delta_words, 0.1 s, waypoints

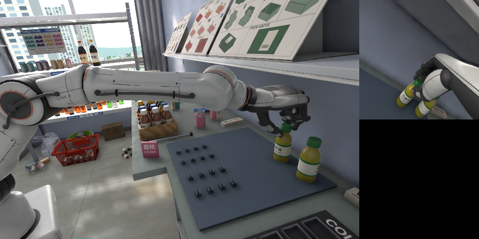R 302 253 477, 48 87 13, 84 -49 22, 22, tips 21 43 177, 34 85 179, 9 86 178, -14 58 86, -30 57 78. Base. Camera 1219, -3 39 92, 100 8 0

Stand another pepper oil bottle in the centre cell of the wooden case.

R up 7 near 1 tipaway 0 close 15t501514496i499493497m499493497r500501497l500501498 B500500500
